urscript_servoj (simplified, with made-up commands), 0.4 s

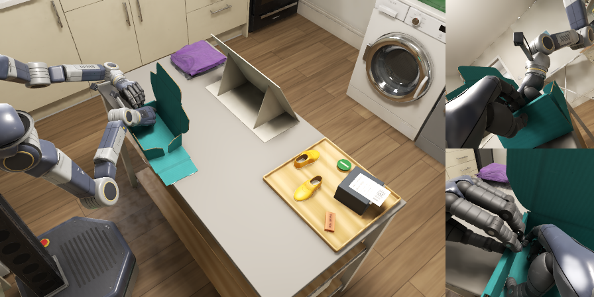R joints 10 28 -60 78 8 -48 67, 519 94 14, 2 51 -86, 100 -4 0, 41, tips 16 9 117, 15 85 118, 6 44 74, -10 40 66, -21 39 60. L joints 39 46 -69 36 139 -90 -114, 509 117 70, 3 -81 -58, -2 58 -81, 15, tips 15 -38 122, 20 -68 127, 4 -67 127, -13 -65 122, -27 -59 109. Torso joints 601. Base. Camera 142 -994 1111, 38 53 -76, 81 -59 0
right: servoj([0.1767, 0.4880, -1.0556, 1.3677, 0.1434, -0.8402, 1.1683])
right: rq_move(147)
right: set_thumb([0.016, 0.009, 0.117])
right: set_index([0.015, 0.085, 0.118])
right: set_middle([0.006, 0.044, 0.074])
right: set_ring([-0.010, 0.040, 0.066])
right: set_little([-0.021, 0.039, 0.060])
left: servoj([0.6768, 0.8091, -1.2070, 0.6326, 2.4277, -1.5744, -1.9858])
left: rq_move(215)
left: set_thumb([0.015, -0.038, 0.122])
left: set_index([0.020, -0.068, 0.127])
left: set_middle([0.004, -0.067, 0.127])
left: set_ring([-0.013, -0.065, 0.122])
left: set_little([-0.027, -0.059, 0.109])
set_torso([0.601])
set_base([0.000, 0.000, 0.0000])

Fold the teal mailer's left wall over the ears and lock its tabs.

right: servoj([0.1716, 0.4867, -1.0550, 1.3636, 0.1386, -0.8391, 1.1760])
right: rq_move(142)
right: set_thumb([0.017, 0.007, 0.117])
right: set_index([0.015, 0.084, 0.118])
right: set_ring([-0.010, 0.040, 0.065])
right: set_little([-0.021, 0.039, 0.059])
left: servoj([0.6113, 0.8437, -1.1894, 0.5396, 2.4481, -1.6419, -2.0072])
left: rq_move(226)
left: set_thumb([0.015, -0.032, 0.124])
left: set_index([0.021, -0.058, 0.126])
left: set_middle([0.004, -0.058, 0.125])
left: set_ring([-0.013, -0.059, 0.122])
left: set_little([-0.028, -0.059, 0.109])
set_base([0.000, 0.000, -0.0001])
